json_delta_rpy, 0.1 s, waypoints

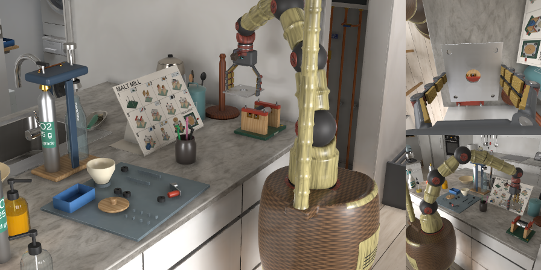R 560 -384 210, 0 2 -100, 100 5 0, 119. Base. Camera -794 1714 990, 56 -75 -36, -80 -60 0

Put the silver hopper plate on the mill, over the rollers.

{"arm": {"position": {"x": -11.4, "y": -105.9, "z": -25.7}, "rotation": {"roll": -0.6, "pitch": 0.2, "yaw": -0.5}, "grip": 0.83}, "base": {"forward": 0.0, "left": 0.1, "turn_left": 0.0}}
